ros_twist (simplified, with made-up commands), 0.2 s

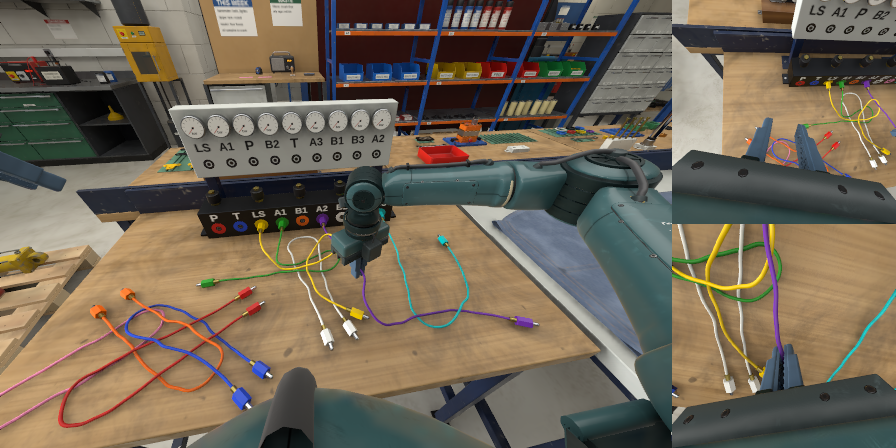R 426 -108 56, -1 -1 -100, 43 -90 0, 3. L 459 364 301, 53 -15 -83, -27 -96 0, 32. Base. Camera 114 -13 455, 77 -11 -63, -15 -99 0

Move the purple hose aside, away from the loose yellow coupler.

right_twist: {linear: {x: 0.031, y: -0.072, z: -0.020}, angular: {x: 0.01, y: 0.01, z: 0.80}}
right_gripper: {position: 0.000}
left_twist: {linear: {x: 0.000, y: 0.000, z: 0.000}, angular: {x: 0.00, y: 0.00, z: 0.00}}
left_gripper: {position: 0.032}
cmd_vel: {linear: {x: 0.000, y: 0.000}, angular: {z: 0.00}}
